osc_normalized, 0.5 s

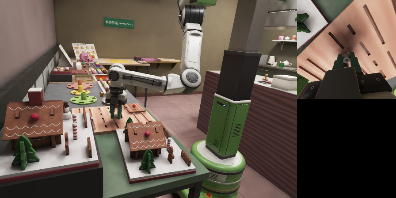R 733 50 27, 0 0 -100, 88 -47 1, 25. Base. Camera 927 888 404, -38 -87 -31, -92 38 7

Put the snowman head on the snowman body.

[-0.164, 0.214, 0.161, 0.009, 0.002, -0.516, 0.51, 0.000, 0.000, 0.000]
